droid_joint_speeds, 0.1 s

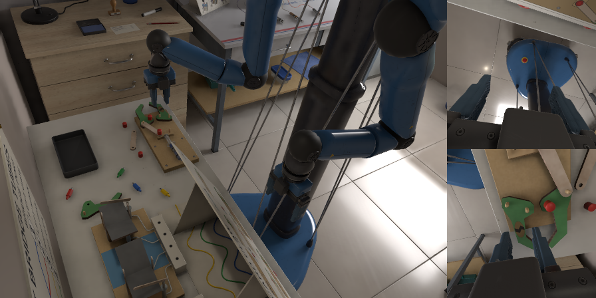R joints 34 -11 124 0 -113 -117, 309 -368 71, 0 0 -100, 99 -12 0, 34. L joints -10 -34 139 0 -105 10, 222 190 70, 0 0 -100, 0 -100 0, 94. Torso joints 725. Base. Camera 750 521 838, -46 -54 -71, -82 57 10

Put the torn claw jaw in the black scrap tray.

[0.02, -0.02, 0.00, 0.00, 0.02, -0.02, 0.64, 0.01, -0.01, 0.01, 0.00, 0.01, -0.01, 0.00, 0.000, 0.000, 0.000, 0.00]
